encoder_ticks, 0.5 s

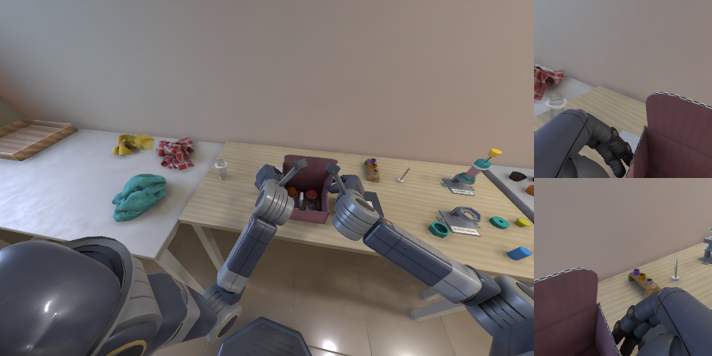R joints 31 62 -85 111 5 -86 125, 558 -56 152, 55 44 -70, 73 -67 15, 10, tips 16 33 124, 24 59 126, 6 56 125, -10 43 56, -22 42 51. L joints -30 20 4 115 -40 -84 82, 535 113 154, 66 -28 -70, -52 -84 -15, 10, tips 15 -34 124, 24 -60 126, 6 -58 125, -11 -42 56, -22 -42 51. Torso joints 514. Base. Camera 110 25 579, 68 22 -70, 31 -95 0
2405,2756,1077,3307,2105,1067,3466,10,16,33,124,24,59,126,6,56,125,-10,43,56,-22,42,51,1705,2276,2089,3358,1592,1098,2983,10,15,-34,124,24,-60,126,6,-58,125,-11,-42,56,-22,-42,51,514,0,0,2048

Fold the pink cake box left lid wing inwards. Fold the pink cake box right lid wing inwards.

2495,2652,880,3324,1838,1145,3600,0,16,42,122,23,52,124,6,52,124,-10,40,60,-20,40,54,1672,2079,2056,3354,1461,1288,3200,0,16,-44,121,23,-53,124,6,-53,123,-10,-40,60,-20,-40,55,514,0,0,2048
